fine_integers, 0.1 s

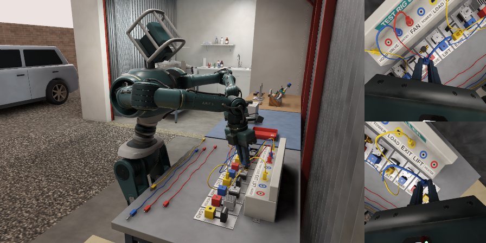R 547 -229 209, 20 13 -97, 80 -59 9, 14. L 459 111 192, 30 -22 -93, -78 -61 -11, 14. Base. Camera 695 -1114 603, -39 88 -28, 91 41 1
54696,-22888,20948,-27536,-14066,-3799,1375,45889,11137,19221,27010,-13556,5812,1375,0,0,0

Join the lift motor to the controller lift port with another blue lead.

57690,-20517,21416,-27086,-12497,-5457,0,45232,6715,17726,26345,-11930,7421,0,0,2,0
